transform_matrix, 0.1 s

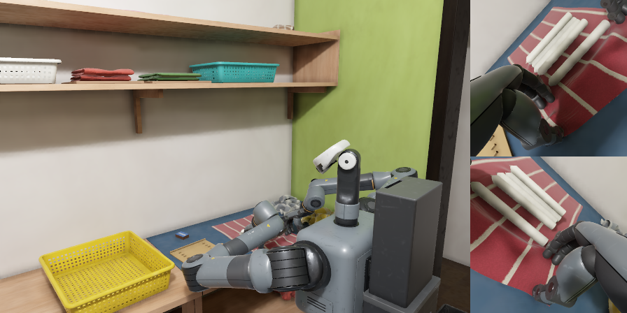R 462 -308 17, 0 0 -100, 100 -7 0, 44, tips 17 16 124, 26 77 124, 6 76 124, -15 77 121. L 487 -100 17, 0 0 -100, -93 37 0, 40, tips 17 -19 124, 26 -75 125, 6 -75 124, -15 -75 121. Base. Camera -389 834 663, 72 -67 -20, -69 -73 -2
right matrix: 0.072 0.997 0.001 0.462 0.997 -0.072 -0.004 -0.308 -0.004 0.002 -1.000 0.017; gripper: 0.044; thumb: 0.017 0.016 0.124; index: 0.026 0.077 0.124; middle: 0.006 0.076 0.124; ring: -0.015 0.077 0.121
left matrix: -0.368 -0.930 0.004 0.487 -0.930 0.368 0.004 -0.100 -0.005 -0.002 -1.000 0.017; gripper: 0.040; thumb: 0.017 -0.019 0.124; index: 0.026 -0.075 0.125; middle: 0.006 -0.075 0.124; ring: -0.015 -0.075 0.121
base: 0.000 0.000 0.000

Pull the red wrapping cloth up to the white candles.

right matrix: 0.072 0.997 0.001 0.462 0.997 -0.072 -0.003 -0.308 -0.003 0.001 -1.000 0.014; thumb: 0.017 0.017 0.124; index: 0.026 0.077 0.125; middle: 0.006 0.079 0.125; ring: -0.015 0.076 0.121
left matrix: -0.368 -0.930 0.002 0.487 -0.930 0.368 0.005 -0.099 -0.006 0.000 -1.000 0.013
